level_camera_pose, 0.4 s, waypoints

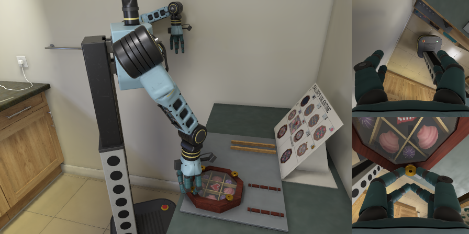R 16 598 652, -8 100 -2, 32 1 -95, 18, tips 18 -17 131, 19 18 130, -19 6 127, -19 -5 127. L -5 286 1474, 0 100 0, 25 0 -97, 106, tips 19 61 131, 19 -61 131, -19 -61 131, -19 61 131. Base. Camera 662, -2 44 90, 100 4 0
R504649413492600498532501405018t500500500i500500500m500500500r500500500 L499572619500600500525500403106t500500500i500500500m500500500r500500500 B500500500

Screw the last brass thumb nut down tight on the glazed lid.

R505649417494600506435501424003t500516493i500480491m500490495r500510495 L499572618500600500525500403106
